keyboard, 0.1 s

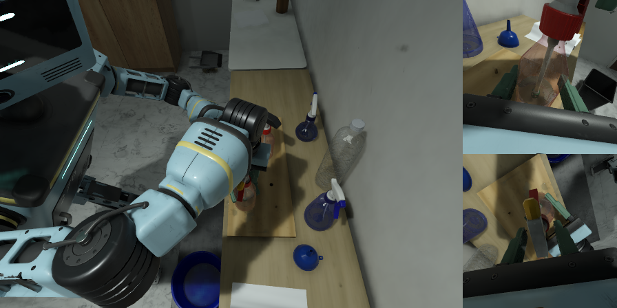R 10 543 322, 0 100 0, -97 0 26, 44. L 11 653 319, 30 27 -92, -95 0 -31, 63. Base. Camera 720, -4 81 58, 100 5 0

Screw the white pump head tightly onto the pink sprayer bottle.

L> x5
